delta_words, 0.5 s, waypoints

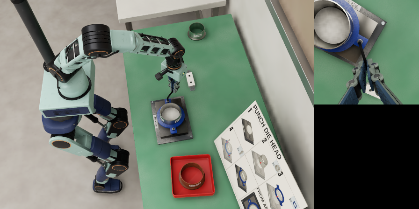R -31 1356 932, -4 100 3, -80 -5 60, 5. Base. Camera 1446, -7 85 53, 100 8 0

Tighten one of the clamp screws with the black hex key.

R right 18 near 22 tipnear 1 cw 22 tipright 1 close 4 B500500500
